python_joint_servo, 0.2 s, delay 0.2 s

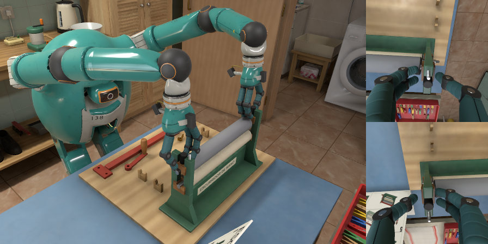R joints 134 30 -103 31 -60 91 111, 680 -99 211, 11 2 -99, -10 99 1, 35, tips 0 -27 145, 12 24 146, -12 26 146. L joints 136 56 -104 61 -65 85 124, 650 231 212, 14 1 -99, -9 100 -1, 33, tips 0 25 144, 12 -25 146, -12 -24 146. Torso joints 408. Base. Camera 1088 -497 671, -61 59 -53, 69 73 3
right.servo_j([2.336, 0.531, -1.793, 0.533, -1.045, 1.591, 1.931])
right.gripper.move(0.035)
right.move_thumb(0.000, -0.027, 0.145)
right.move_index(0.012, 0.024, 0.146)
right.move_middle(-0.012, 0.026, 0.146)
left.servo_j([2.371, 0.985, -1.819, 1.065, -1.131, 1.484, 2.170])
left.gripper.move(0.033)
left.move_thumb(0.000, 0.025, 0.144)
left.move_index(0.012, -0.025, 0.146)
left.move_middle(-0.012, -0.024, 0.146)
torso.move(0.408)
base.move(0.000, 0.000, 0.000)

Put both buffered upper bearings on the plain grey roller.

right.servo_j([2.359, 0.547, -1.793, 0.566, -1.050, 1.581, 1.950])
right.gripper.move(0.041)
right.move_thumb(0.000, -0.028, 0.145)
right.move_index(0.012, 0.037, 0.148)
left.servo_j([2.388, 0.974, -1.813, 1.032, -1.126, 1.515, 2.157])
left.gripper.move(0.034)
left.move_index(0.012, -0.027, 0.146)
